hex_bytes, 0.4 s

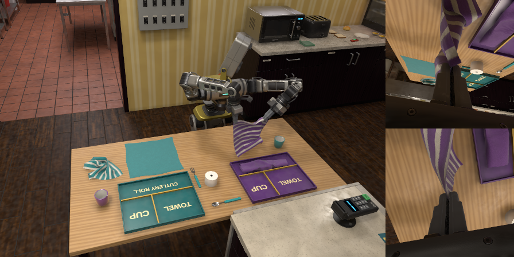R 276 936 1387, 17 98 5, 29 0 -96, 2. L 456 951 1443, -61 77 -19, 30 0 -95, 2. Base. Camera 1178, 2 58 81, 100 -4 0

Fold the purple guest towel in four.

7C66D19467848017E4F938CF6DC8F77A783784CF8A800800800
